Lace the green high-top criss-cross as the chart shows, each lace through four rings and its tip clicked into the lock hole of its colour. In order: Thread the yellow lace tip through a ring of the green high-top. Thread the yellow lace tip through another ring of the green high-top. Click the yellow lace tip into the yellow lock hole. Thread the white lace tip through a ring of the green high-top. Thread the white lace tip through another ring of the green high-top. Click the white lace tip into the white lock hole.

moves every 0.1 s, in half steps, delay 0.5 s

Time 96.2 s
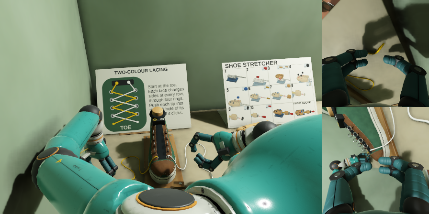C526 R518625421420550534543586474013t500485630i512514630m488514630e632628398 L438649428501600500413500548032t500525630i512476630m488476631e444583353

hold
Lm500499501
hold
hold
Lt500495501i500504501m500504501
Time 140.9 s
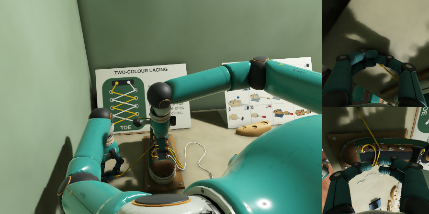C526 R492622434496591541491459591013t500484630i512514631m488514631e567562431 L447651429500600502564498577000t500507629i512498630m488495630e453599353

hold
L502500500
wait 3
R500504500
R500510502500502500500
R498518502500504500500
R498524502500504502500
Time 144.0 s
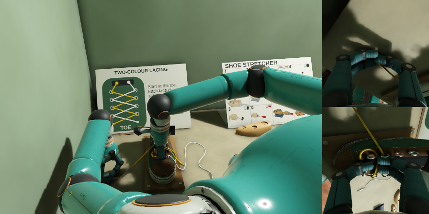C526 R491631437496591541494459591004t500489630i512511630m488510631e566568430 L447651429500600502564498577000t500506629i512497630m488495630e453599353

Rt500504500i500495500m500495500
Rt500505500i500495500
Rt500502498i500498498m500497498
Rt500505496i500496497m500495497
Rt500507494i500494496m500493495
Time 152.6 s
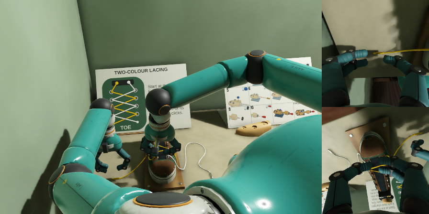C526 R492624424497595531400498496013t500484630i512514631m488514631e565555430 L450642429502600501598498480031t500525630i512476631m488477630e449592354

R528494510494416494500 L512500500500604498500
R528496510498416498500e550494515 L512500500498606498500
R528496510504416500500e550492513 L512500500498606498500e496484506
R526496508510416504500e554496511 L510500500500606498500e496484504
R524498508516418510500e562500509 L510498502500606498500e500488502
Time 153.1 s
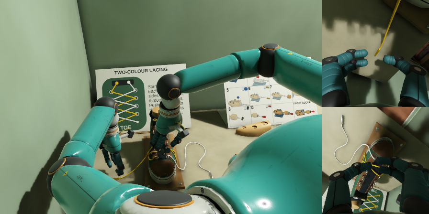C526 R500621426496599516433509426013t500484630i512514631m488514631e576553434 L453641429501600499535499406031t500525630i512476631m488477630e448589355

R524500508524422516500e572502507 L512500500500606498500e500490504
R524502506532426523500e582504505 L514502500500606498500
R524502506536428527500 L512502500500606498500
R522504506542434529500 L510504500500606500500
R520504508549444533500 L510502500502604498500
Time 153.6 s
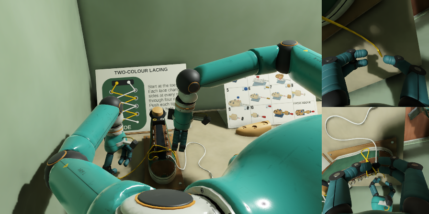C526 R507620429481597514506515401013t500484630i512514631m488514631e591552437 L456641429500600498439498421031t500525630i512476631m488477630e448585356

R518504504553452535500e586550487 L510504500502600498500
R516504502555462535500e582570481 L510506500502594498500
R514504504549472533500e570566479 L510504500502582498500
R510500504536480525500e550546481 L506500502502560498500
R504504502522488514500 L504504500500536498500
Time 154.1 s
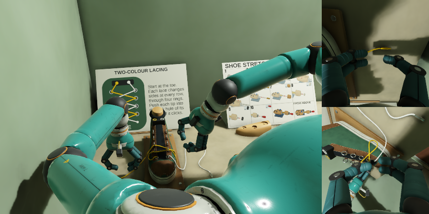C526 R512621431445580525553556436013t500484630i512514631m488514631e615556437 L460642430499600500401499510031t500525630i512476631m488477630e447584356

R500498502510494508500 L500500500500516500500
hold
R500502502
hold
hold
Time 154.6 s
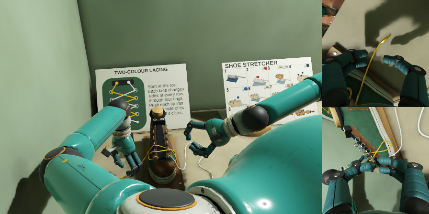C526 R515621432421552534547586477013t500484630i512514631m488514631e631570432 L462643430500600502428499569031t500525630i512476631m488477630e446583355

R500500500
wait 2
L490504498500502500500
L480510496500504500500
L470520492500506500500
L468528489500506500500
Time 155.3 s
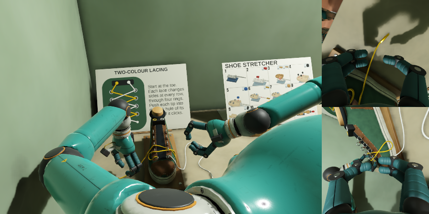C526 R515621432420550533546586478013t500484630i512514631m488514631e631570432 L462643430500600502429499570031t500525630i512476631m488477630e446583355

L480528494500504500500
L496524500
L502520502
L502514500
hold
hold
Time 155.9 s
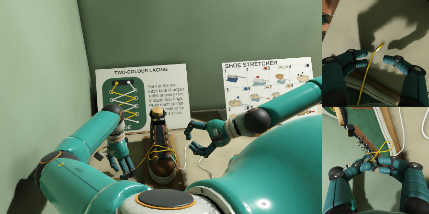C526 R515621432420550533546586478013t500484630i512514631m488514631e631570432 L455648428500600502432499573031t500525630i512476631m488477630e444586353

Li500499501m500499501
hold
hold
Lt500495500i500504501m500504501
hold
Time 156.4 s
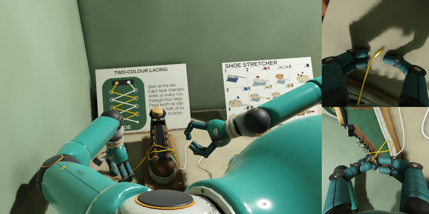C526 R515621432420550533546586478013t500484630i512514631m488514631e631570432 L455651428500600502432499574031t500525629i512477630m488477630e445587353

Li500505500m500505500
Lt500497500i500505500m500505500
Li500505500m500505500
Lt500498500
Lt500497501i500504501m500504501
Li500504501m500504501
Lt500496501i500504501m500504501
Lt500496500i500505500m500505500
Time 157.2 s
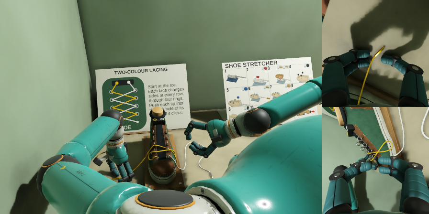C526 R515621432420550533546586478013t500484630i512514631m488514631e631570432 L455651428500600502432499574020t500519629i512482630m488482630e445587353

Lt500496500i500505500m500505500
Lt500496500i500505500m500505500
Lt500496500i500504500m500505500
Lt500496500i500504500m500505500
Lt500496500i500504500m500504500
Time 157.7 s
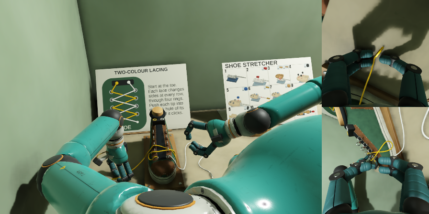C526 R515621432420550533546586478013t500484630i512514631m488514631e631570432 L455651428500600502432498574010t500515630i512488630m488488631e445587353

Lt500501500i500500501m500504500
Lt500500499m500500501
Lt500497498i500502499m500501499
Lt500495497i500504498m500502498
Lt500494497m500503498
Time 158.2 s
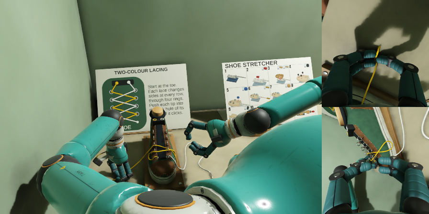C526 R515621432420550533546586478013t500484630i512514631m488514631e631570432 L455651428500600502432498574000t500510629i512494630m488496630e445587353

hold
Lt500496498
hold
hold
L500498500
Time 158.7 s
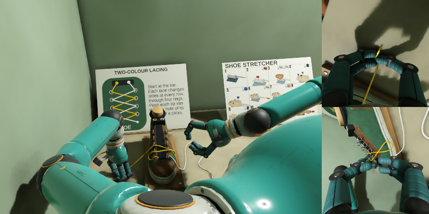C526 R515621432420550533546586478013t500484630i512514631m488514631e631570432 L455651428500600502432498574000t500509629i512495630m488498630e445587353

L500490500
L500478500
L500470500t500496498
L500474500
L500482500
L500492500i500505498
